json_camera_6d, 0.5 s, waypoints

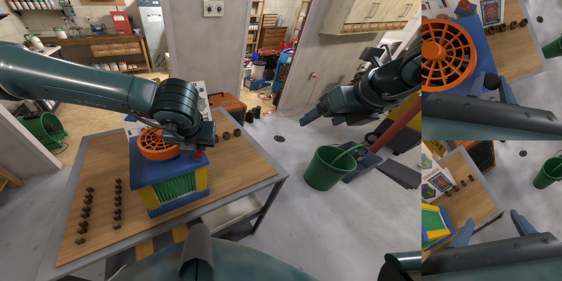R 289 -51 391, -3 27 96, 100 -3 4, 80. L -40 15 423, 6 33 94, 99 7 -8, 31. Base. Head -4 41. Camera 549, 0 -75 -66
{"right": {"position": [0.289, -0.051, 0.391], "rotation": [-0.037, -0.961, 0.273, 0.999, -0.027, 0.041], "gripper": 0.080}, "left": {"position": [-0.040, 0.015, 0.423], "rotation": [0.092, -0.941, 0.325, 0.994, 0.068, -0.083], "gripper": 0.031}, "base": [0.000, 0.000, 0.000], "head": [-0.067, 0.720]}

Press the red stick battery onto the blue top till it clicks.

{"right": {"position": [0.289, -0.051, 0.391], "rotation": [-0.037, -0.961, 0.272, 0.999, -0.027, 0.041], "gripper": 0.080}, "left": {"position": [-0.040, 0.016, 0.423], "rotation": [0.093, -0.942, 0.322, 0.994, 0.070, -0.082], "gripper": 0.001}, "base": [0.000, 0.000, 0.000], "head": [-0.067, 0.720]}
